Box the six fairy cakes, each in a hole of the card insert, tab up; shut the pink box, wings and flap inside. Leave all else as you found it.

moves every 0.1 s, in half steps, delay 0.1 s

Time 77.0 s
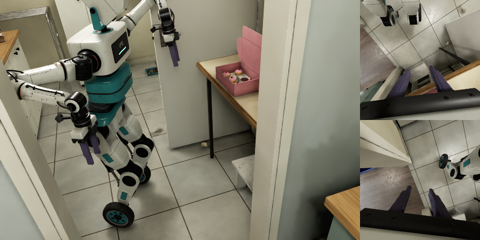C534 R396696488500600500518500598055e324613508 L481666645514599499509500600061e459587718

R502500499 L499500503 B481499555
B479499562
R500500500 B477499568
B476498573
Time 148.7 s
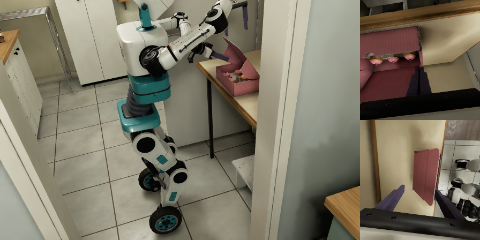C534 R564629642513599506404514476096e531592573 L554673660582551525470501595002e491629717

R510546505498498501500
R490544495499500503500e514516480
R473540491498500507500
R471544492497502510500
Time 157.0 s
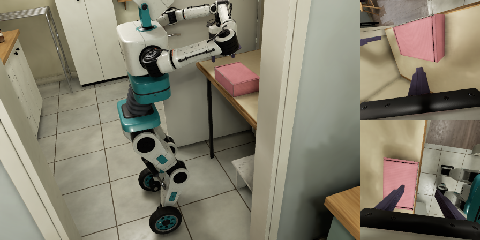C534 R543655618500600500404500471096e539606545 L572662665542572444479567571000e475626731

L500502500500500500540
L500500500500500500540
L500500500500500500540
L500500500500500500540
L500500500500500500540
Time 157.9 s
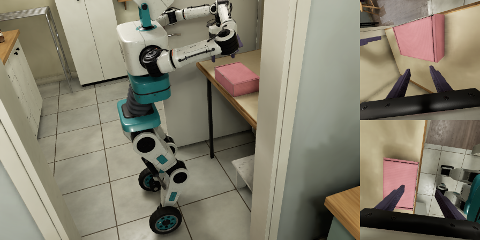C534 R543655618500600500404500471096e539606545 L572662665542572444479567571060e475626731

hold
hold
hold
hold
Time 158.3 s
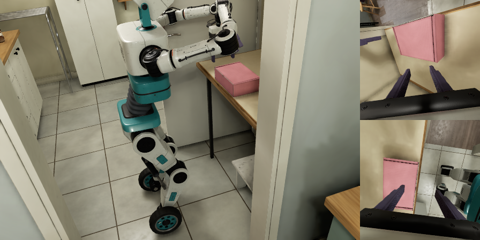C534 R543655618500600500404500471096e539606545 L572662665542572444479567571060e475626731

hold
hold
hold
hold
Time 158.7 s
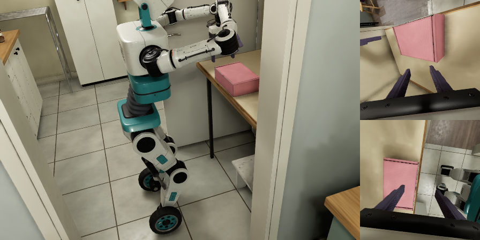C534 R543655618500600500404500471096e539606545 L572662665542572444479567571060e475626731

done
